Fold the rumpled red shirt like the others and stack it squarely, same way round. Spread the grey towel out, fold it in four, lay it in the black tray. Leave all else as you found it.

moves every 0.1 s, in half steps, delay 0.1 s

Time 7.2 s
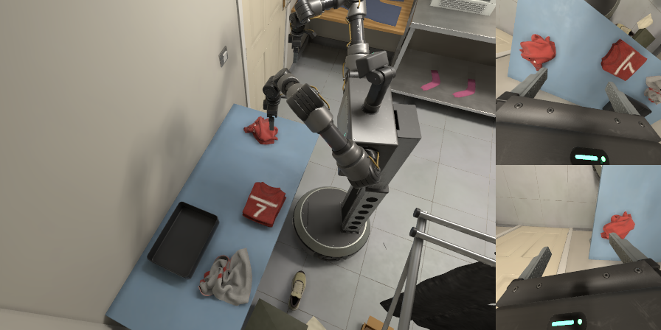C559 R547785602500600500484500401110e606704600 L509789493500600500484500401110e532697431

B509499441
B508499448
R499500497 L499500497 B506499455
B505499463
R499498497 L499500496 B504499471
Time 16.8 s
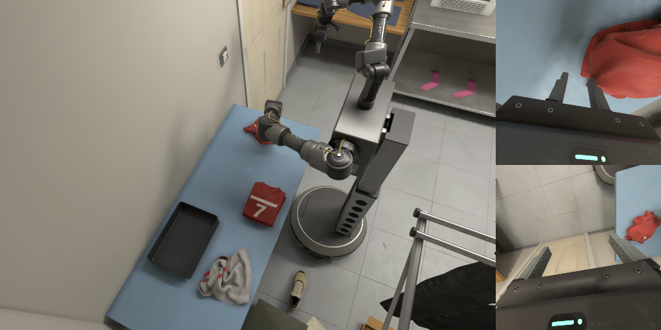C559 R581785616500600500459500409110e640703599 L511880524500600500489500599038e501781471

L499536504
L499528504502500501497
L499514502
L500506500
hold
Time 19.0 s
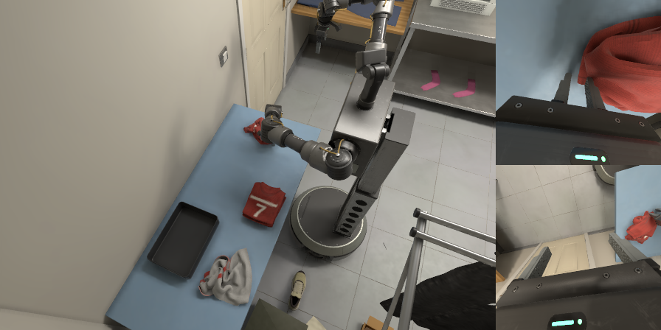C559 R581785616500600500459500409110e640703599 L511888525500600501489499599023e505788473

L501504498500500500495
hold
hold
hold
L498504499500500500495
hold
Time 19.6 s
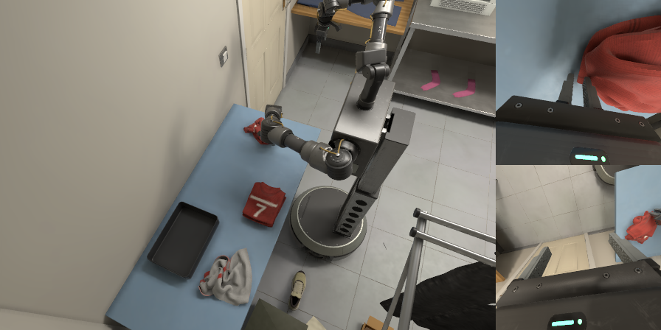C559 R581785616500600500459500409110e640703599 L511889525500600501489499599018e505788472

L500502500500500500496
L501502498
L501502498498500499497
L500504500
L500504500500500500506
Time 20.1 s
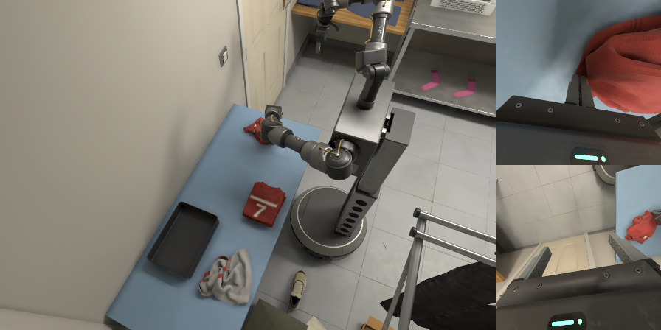C559 R581785616500600500459500409110e640703599 L511889525500600501489499599001e505788472

hold
L500504500500500500495
hold
hold
hold
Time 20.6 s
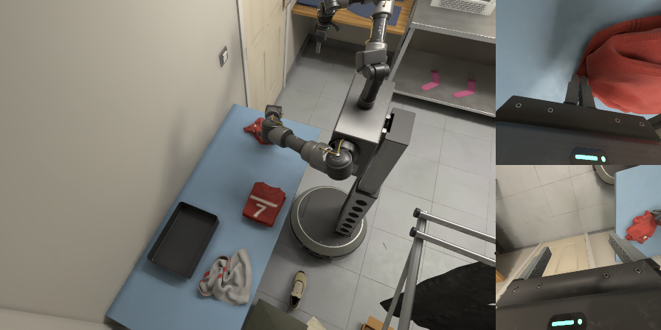C559 R581785616500600500459500409110e640703599 L511889525500600501489499599000e506788473

hold
hold
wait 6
L499494497
L500486494
L499476491
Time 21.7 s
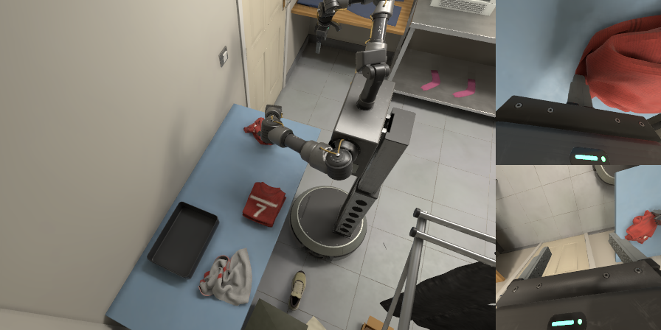C559 R581785616500600500459500409110e640703599 L511889525500600500489500599000e505788473

L501470490
L501470490
L500474494
L499486496
hold
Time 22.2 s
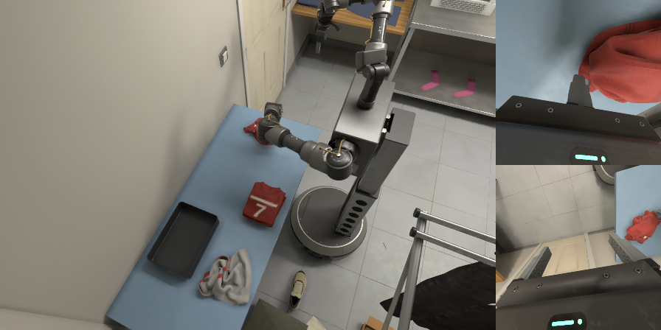C559 R581785616500600500459500409110e640703599 L511882523500600501489499599000e501784470

hold
L500498500
hold
hold
L497498497502496494510
L491496495503492491500
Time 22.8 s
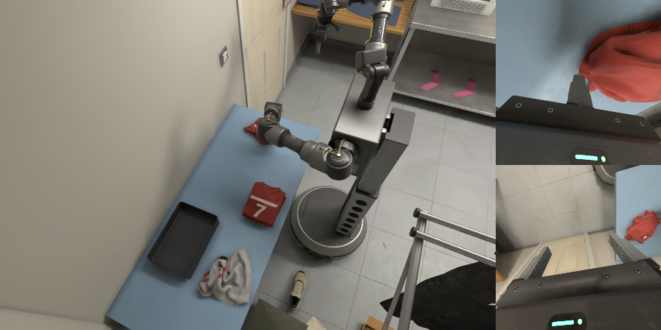C559 R581785616500600500459500409110e640703599 L511882523500600500489500599000e501783470

L486494491505488485500
L485492489506486483515
L481490487507482479500
L479488487510480476510
L477486486511478474500
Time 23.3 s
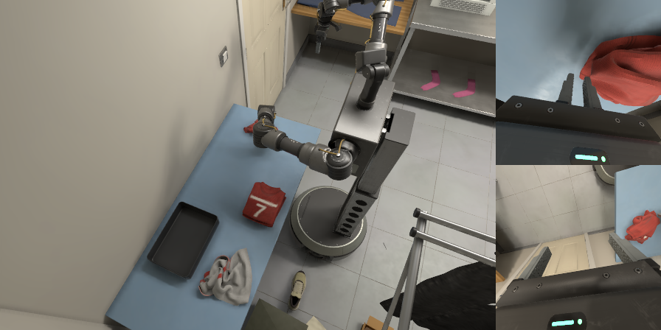C559 R581785616500600500459500409110e640703599 L508880521512599505479498598018e495784463

L477486486511478474509
L475486487511478472500
L475484486511478472508
L475484486511480474500
L477486488508480475507
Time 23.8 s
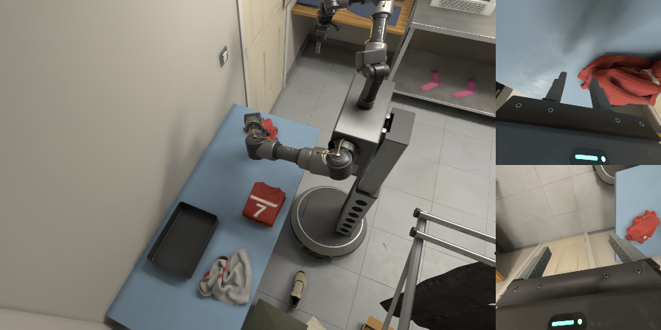C559 R581785616500600500459500409110e640703599 L501876517532593519459496591045e487787448

L478488489508482477500
L482488492509484480504
L485490493508486484500
L489492494504490487500
L493496496503494492500
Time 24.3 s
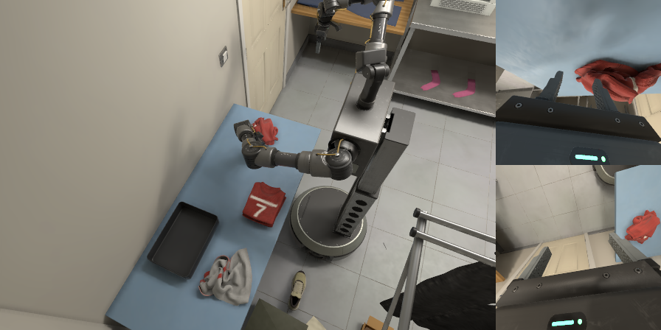C559 R581785616500600500459500409110e640703599 L496873515545584531445498584056e484790439

hold
hold
hold
B504500500
B517500500
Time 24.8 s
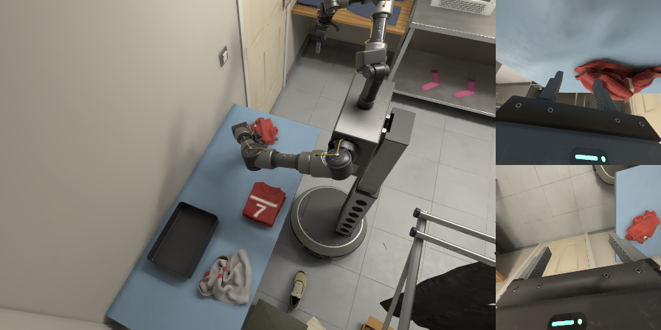C559 R581785616500600500459500409110e640703599 L496873514547582533443499582056e484791438

B532500500
B541500500
B542500500
B534500500
B520500500
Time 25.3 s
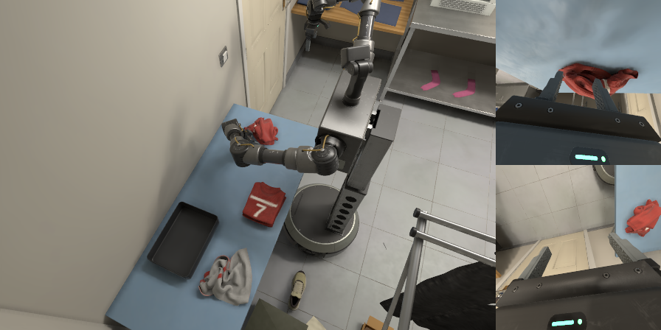C559 R564785623500600500459500409110e625703606 L480873521547582533443500582056e469791444

L513490494
hold
hold
hold
hold
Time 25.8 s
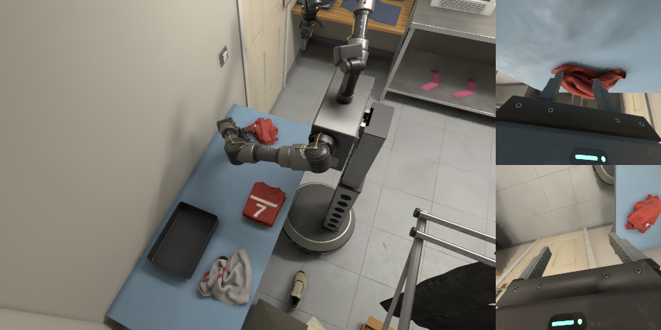C559 R563784624499600500459500409110e620703608 L477872523547582533443499582056e464790446

hold
hold
hold
hold
hold
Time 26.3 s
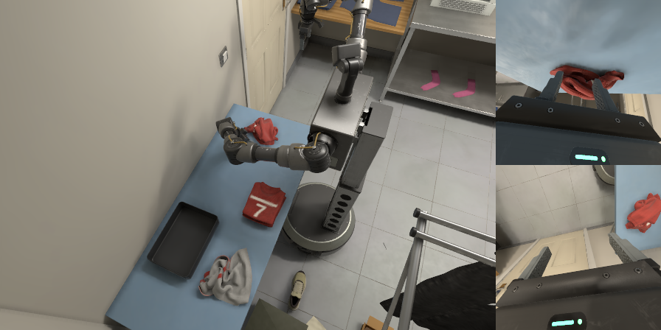C559 R560785625500600500459500409110e620703608 L475873523547582533443500582056e464790447

hold
L496510507501502498500
L501514511501504496500
L506520515504504495500
L507524517504506495500
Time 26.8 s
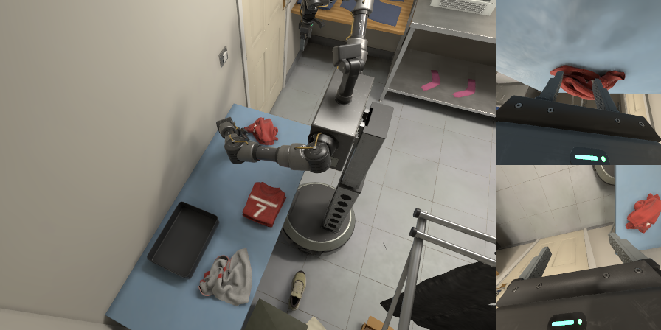C559 R560785625500600500459500409110e620703608 L475874524549581533444500583056e466791449

L510528520504506493500
L513528523505508491500
L517526525505508491500
L521520526505508491500
L529514522
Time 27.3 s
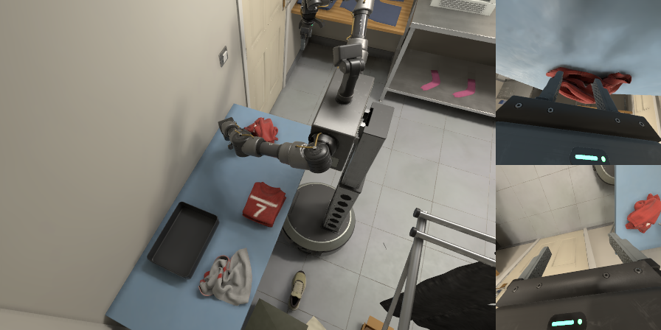C559 R561785625500600500459500409110e620703608 L478880529556576533449500586056e473795461

L533510521501502498500
L535506520
L534506520
L530508516
L527510513
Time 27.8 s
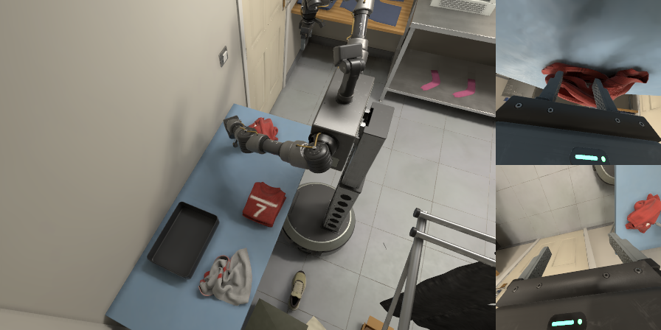C559 R561785625500600500459500409110e620703608 L486883535559574532451500587056e478798467

L520512509
L515512507
hold
hold
hold
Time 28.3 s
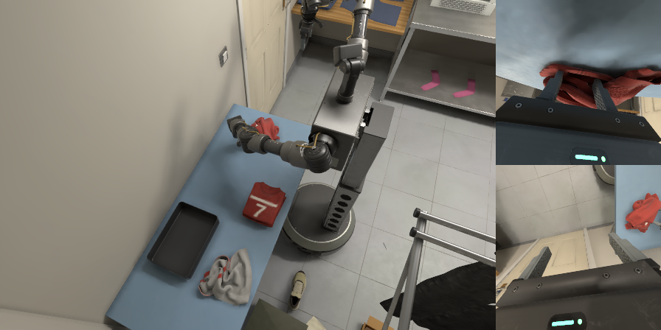C559 R561785625500600500459500409110e620703608 L491886537559574532451500587056e480800468

L500500500
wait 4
L500502500
L500504500
L501506498
L503506499
L502506501
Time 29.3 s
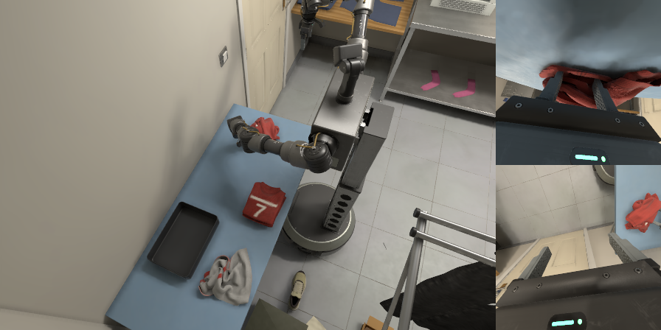C559 R561785625500600500459500409110e620703608 L491886537558574532451500587056e480800468

L500504500500500500490
L500504500500500500490
L500504500500500500490
L500506500500500500495
L500506500500500500503
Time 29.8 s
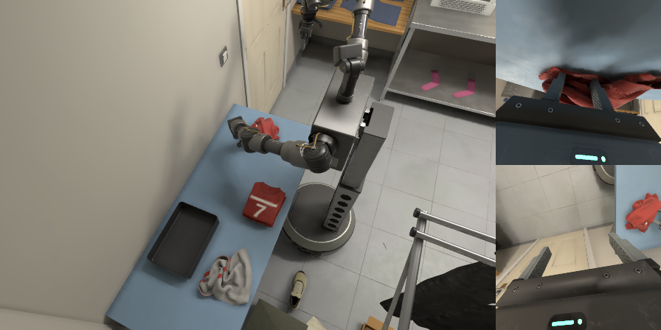C559 R561785625500600500459500409110e620703608 L491887537559574532451500587046e481801469

hold
L501506498500500500492
hold
hold
L498504499
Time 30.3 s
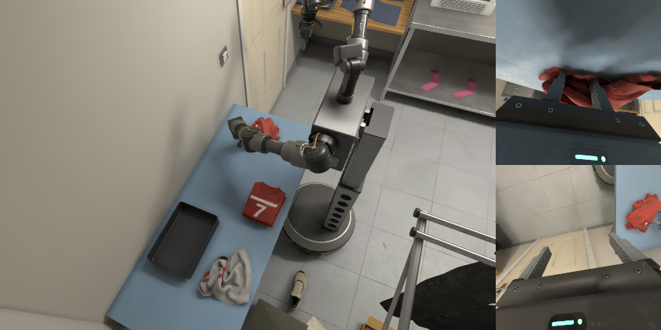C559 R561785625500600500459500409110e620703608 L491888537559574533451500587041e482801470

L498504499499500502494
hold
L501506498
hold
L500504500500500500494
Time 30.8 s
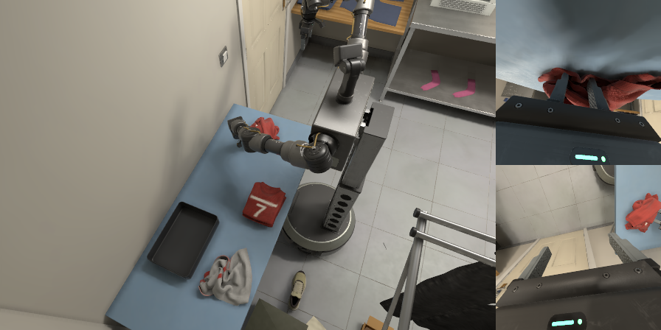C559 R561785625500600500459500409110e620703608 L491888537559574533451500587036e482801469

hold
hold
hold
L500506500499500502493
hold
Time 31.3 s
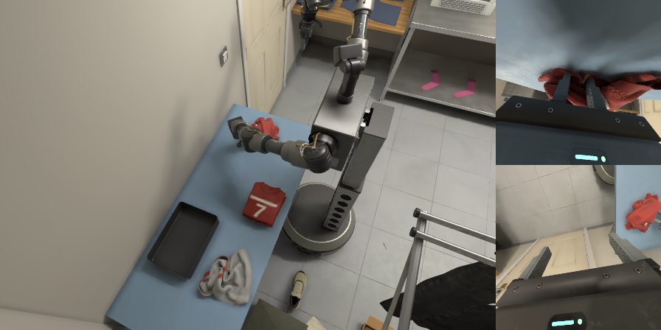C559 R561785625500600500459500409110e620703608 L491888537559574533451500587030e482801470

hold
L499504497500500500500
L499504497500500500494
hold
L500506500
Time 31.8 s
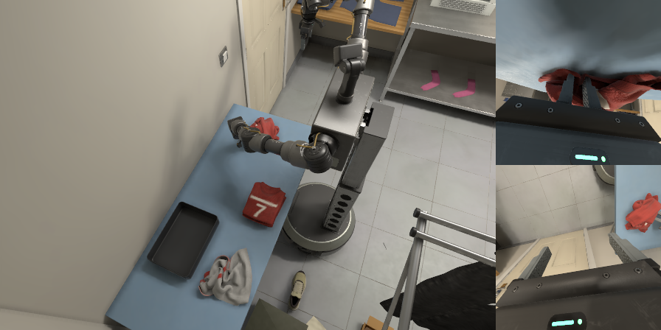C559 R561785625500600500459500409110e620703608 L491888537559574533452500587017e482801469

hold
L500504500499500502493
hold
hold
L499506497500500500500
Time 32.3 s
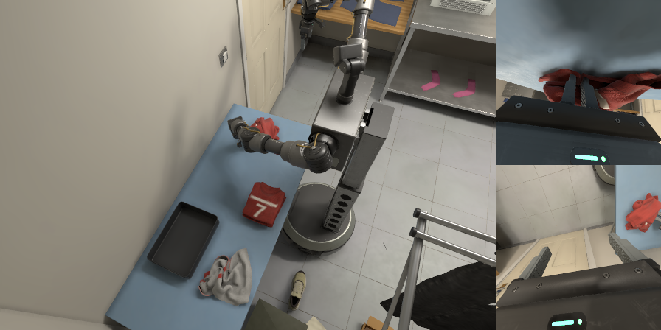C559 R561785625500600500459500409110e620703608 L491888538559574533452500587011e482801469

L501506498500500500496
L500504500
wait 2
L499506497
hold
L501504498
hold
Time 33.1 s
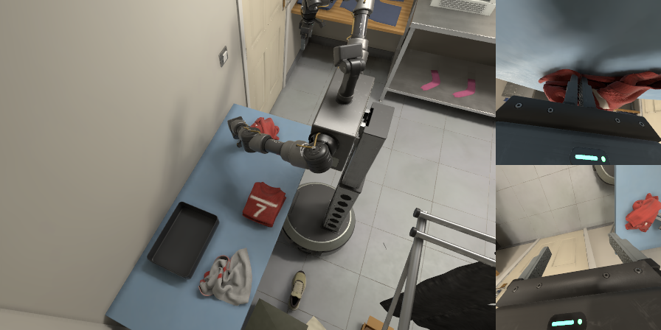C559 R561785625500600500459500409110e620703608 L491888537559574533452500588005e482801470

hold
L499506497
hold
hold
L500504500
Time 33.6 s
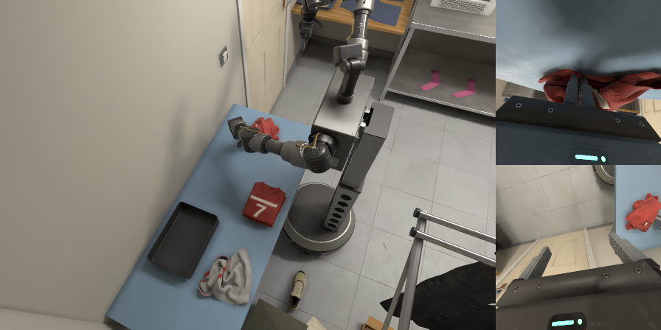C559 R561785625500600500459500409110e620703608 L491888537559574533452500587005e482801469

hold
hold
L499506497
hold
L501504498
hold
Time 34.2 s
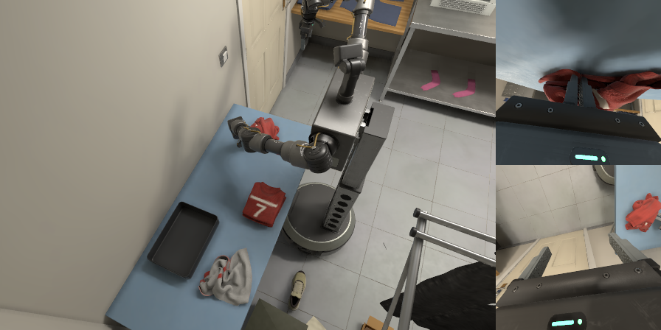C559 R561785625500600500459500409110e620703608 L491888537559574533452500587005e482801469

hold
L498506499
hold
hold
hold
